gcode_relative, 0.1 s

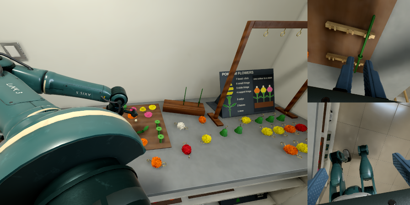R 388 -151 375, 0 0 -100, 0 -100 0, 110. L 125 487 90, -31 16 -94, -46 -89 0, 18. Base. Head 55 32. Camera 81 73 496, 49 69 -54, 82 -58 0

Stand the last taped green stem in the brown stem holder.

T2 G91 G1 X-5.6 Y-0.3 Z-0.6 A0.3 B0.9 C-0.2 S17.8
